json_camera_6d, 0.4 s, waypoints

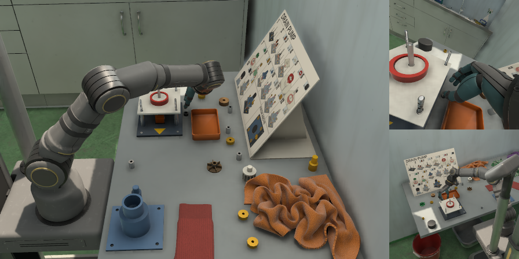R -24 -88 1304, -36 70 62, 11 -63 77, 24, tips 13 21 105, 18 57 105, 3 58 105. Base. Camera 809, -1 -77 -63
{"arm": {"position": [-0.024, -0.088, 1.304], "rotation": [-0.926, -0.344, -0.154, 0.106, -0.630, 0.769], "gripper": 0.024, "thumb": [0.013, 0.021, 0.105], "index": [0.018, 0.057, 0.105], "middle": [0.003, 0.058, 0.105]}, "base": [0.000, 0.000, 0.000]}

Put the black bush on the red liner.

{"arm": {"position": [-0.024, -0.068, 1.316], "rotation": [-0.978, -0.208, -0.034, 0.107, -0.631, 0.768], "gripper": 0.024, "thumb": [0.012, 0.021, 0.105], "index": [0.018, 0.057, 0.105], "middle": [0.003, 0.058, 0.106]}, "base": [0.000, 0.000, 0.000]}
